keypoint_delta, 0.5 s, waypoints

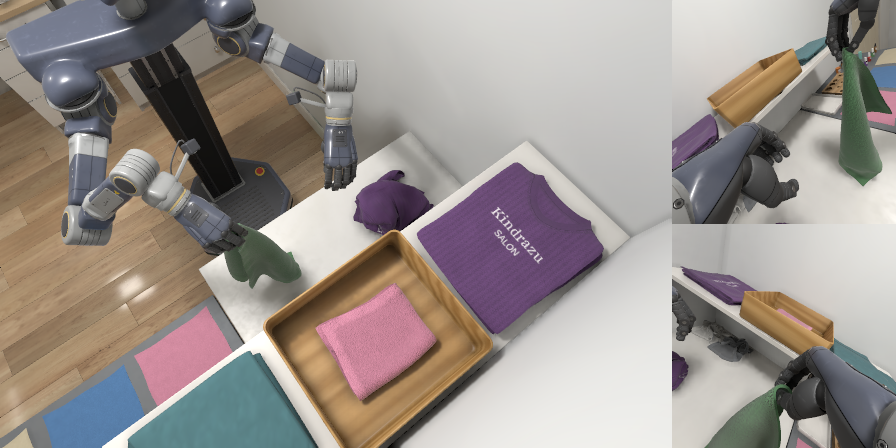R -216 835 316, 33 94 4, 72 -22 -66, 0, tips 15 43 122, 22 57 126, 4 56 125, -13 51 122, -27 53 109. L -22 887 480, -14 97 -18, -14 16 98, 33, tips 15 -23 124, 21 -71 126, 4 -71 125, -13 -71 122, -27 -74 110. Base. Camera 1286, 0 93 37, 100 0 0

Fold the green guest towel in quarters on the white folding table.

R517473517458509469460510471t503516493i499488496m500495498r500501500l500501500 L530551507468491503449491511t500499500i500502500m500501500r500502500l500501500 B500500500
